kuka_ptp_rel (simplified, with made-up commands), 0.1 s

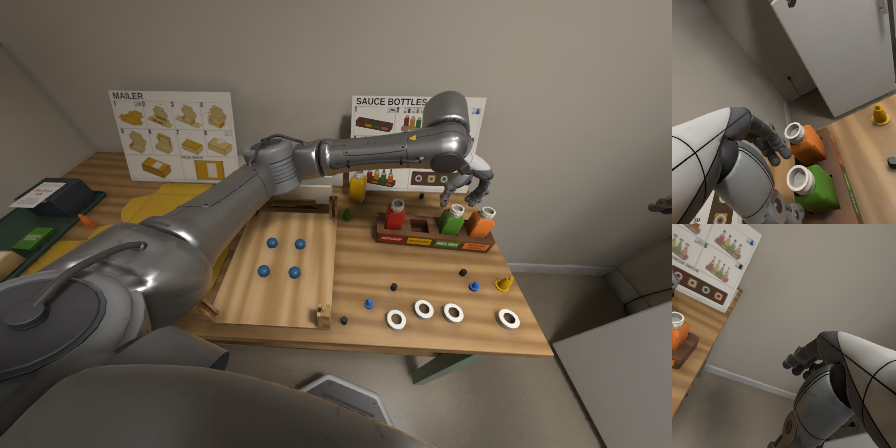R joints 52 105 -42 107 -87 59 -155, 538 -440 247, 0 0 -100, 100 0 0, 104, tips 9 -10 133, 25 112 135, 6 113 135, -11 113 131. L joints 74 25 -58 100 63 -70 26, 626 -130 143, 0 0 -100, -49 87 0, 54, tips 13 -16 134, 25 -85 136, 6 -86 135, -11 -43 71. Torso joints 694. Base. Camera 129 23 531, 62 22 -75, 33 -94 0

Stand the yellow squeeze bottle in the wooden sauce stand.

L: PTP_REL {A1 -0.60, A2 2.00, A3 0.87, A4 0.66, A5 1.27, A6 -0.01, A7 -1.55}
